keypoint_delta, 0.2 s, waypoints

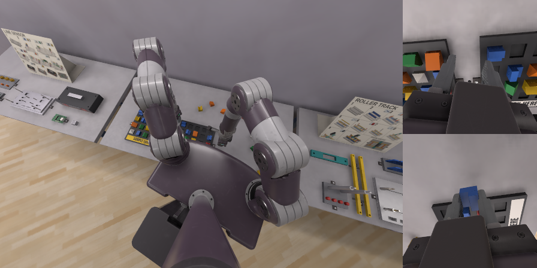R 125 801 255, 0 100 0, -24 0 -97, 29. L -173 813 425, 0 100 1, 85 0 -52, 48. Base. Camera 886, 0 93 36, 100 0 0

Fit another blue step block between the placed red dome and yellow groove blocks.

R442500507498499490503500513 L500500500 B500500500
